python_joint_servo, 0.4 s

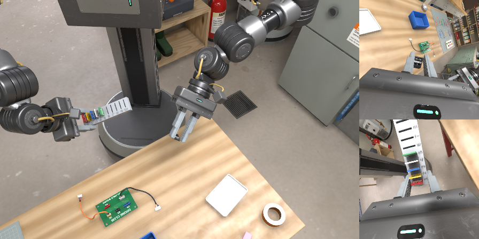R joints 106 3 -125 66 -43 67 -116, 534 -5 111, -51 41 -75, 85 37 -37, 39. L joints 100 62 -104 122 -33 -25 -29, 602 267 160, 74 -38 -56, -3 -84 53, 23. Torso joints 685. Camera 985 288 790, -57 -3 -82, -5 100 0
right.servo_j([1.845, 0.060, -2.176, 1.152, -0.756, 1.164, -2.022])
right.gripper.move(0.039)
left.servo_j([1.753, 1.083, -1.810, 2.129, -0.569, -0.439, -0.510])
left.gripper.move(0.023)
torso.move(0.685)

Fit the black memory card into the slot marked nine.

right.gripper.move(0.029)
left.servo_j([1.564, 1.183, -1.741, 2.235, -0.126, -0.252, -1.015])
left.gripper.move(0.000)
